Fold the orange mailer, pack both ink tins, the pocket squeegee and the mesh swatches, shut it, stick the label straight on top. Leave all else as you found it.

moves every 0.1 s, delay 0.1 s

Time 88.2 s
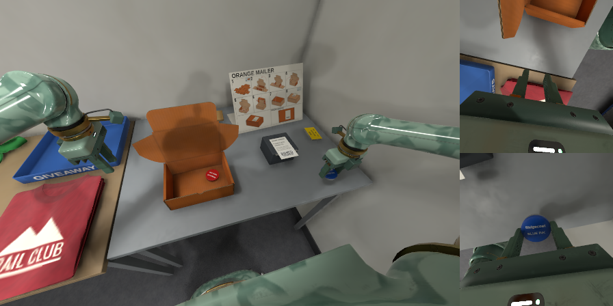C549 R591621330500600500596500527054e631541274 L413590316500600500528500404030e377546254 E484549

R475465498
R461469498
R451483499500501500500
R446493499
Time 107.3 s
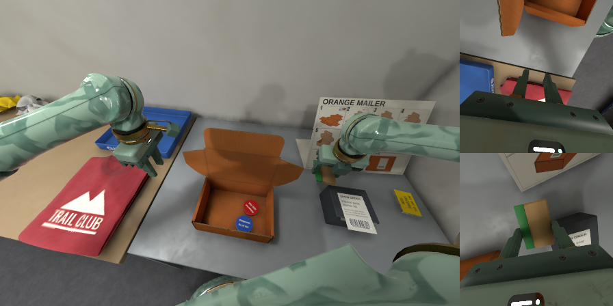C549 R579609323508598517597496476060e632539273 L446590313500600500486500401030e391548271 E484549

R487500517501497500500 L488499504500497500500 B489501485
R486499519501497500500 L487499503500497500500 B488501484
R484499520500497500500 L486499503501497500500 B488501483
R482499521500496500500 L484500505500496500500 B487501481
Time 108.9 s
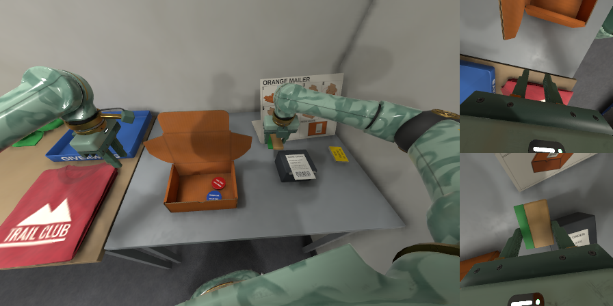C549 R542610362504598518600496499060e601552311 L416590321500600500509500400030e380548260 E484549

R475499520500496501500 L482499502500496501500 B484502478
R475499519501496500500 L481500501500496501500 B484502479
R475498517501496500500 L481499500500496500500 B485501480
R477499516501496500500 L483500500500496500500 B486501480
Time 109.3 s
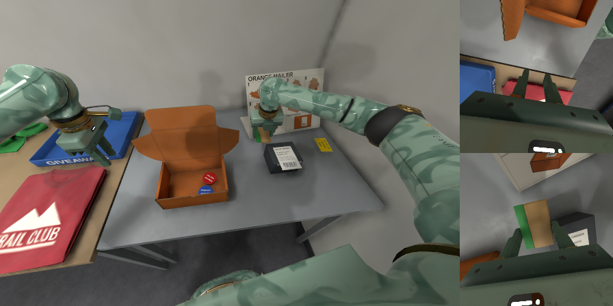C549 R531609370503598518600497505060e588554317 L408590321499600500516500401030e379548257 E484549

R479500516501496500500 L485500501500496500500 B487501481
R479500514500497500500 L485500500500497500500 B488501483
R480499512500497500500 L486499499501497500500 B489501485
R482499511501497500500 L488499500501497500500 B490501486
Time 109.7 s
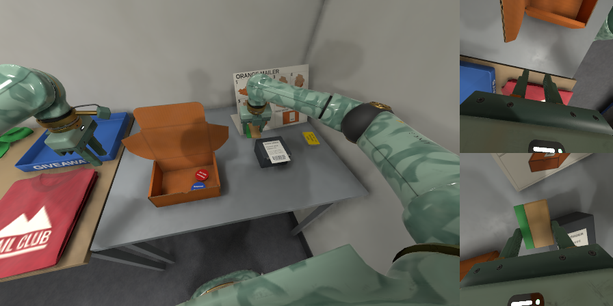C549 R521609377501598518599497511060e577554321 L401590321500600500521500402030e377548255 E484549

R484499510501497500500 L489500500500498500500 B491501487
R486499509 L490500500500498501500 B492501488
R488499507500499500500 L492499499500498501500 B493500490
R490499505500498500500 L493499499 B494500492
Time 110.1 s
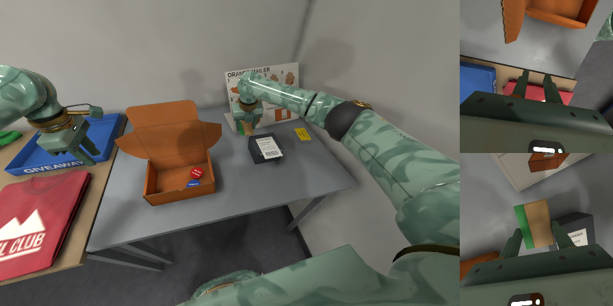C549 R515609381501598518599496514060e568554322 L396590322499600500524500403030e377548254 E484549

R493499504 L495499499500499500500 B495500494
R495499503 L497500499 B497501496
L498500500 B498500498
L499500500
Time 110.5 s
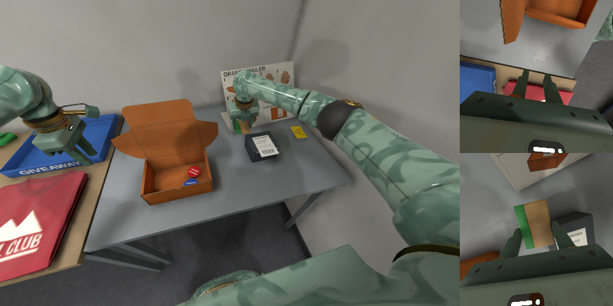C549 R512609383501598518599497516060e564554322 L394590321499600500526500403030e376548253 E484549

hold
hold
hold
R499498478500498500500
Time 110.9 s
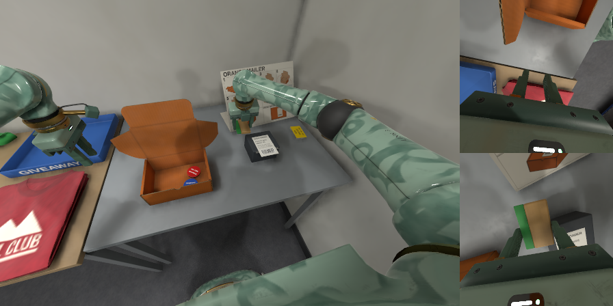C549 R512609383501598518599497515060e564554322 L394590321499600500526500403030e376548253 E484549

R501498456499497500500
R507498446499497501500
R510498445498498501500
R507498445498498500500
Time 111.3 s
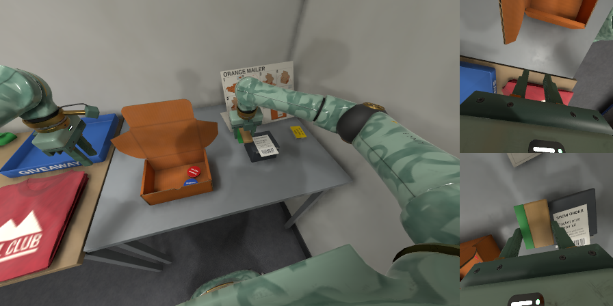C549 R513608365499598519598497519060e575555320 L394590321499600500526500403030e376548253 E484549

R500498446498498500500
R484499452498498501500
R468499461498499501500
R455499471498499500500
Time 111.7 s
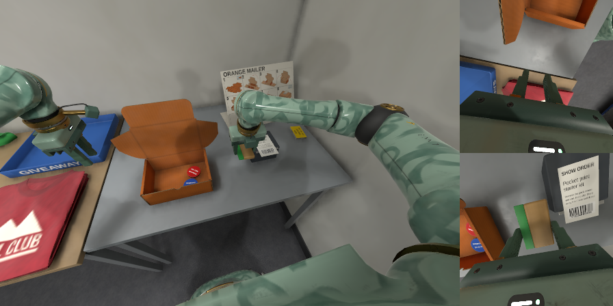C549 R510608344498599517598499522060e583554318 L394590321499600500526500403030e376548253 E484549

R449499479498498500500
R447500483499498501500
R447500486
R447500488500499501500
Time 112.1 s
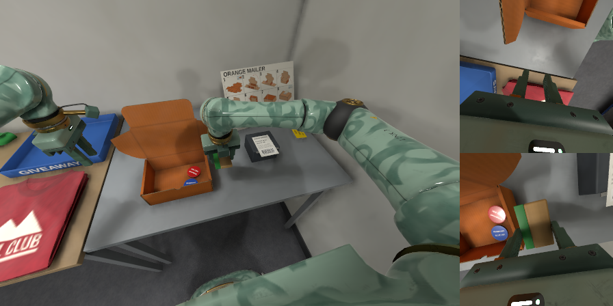C549 R489608335498599514597499524060e565554322 L394590321499600500526500403030e376548253 E484549

R446501489
R446501489500499501500
R446501490
R446501491
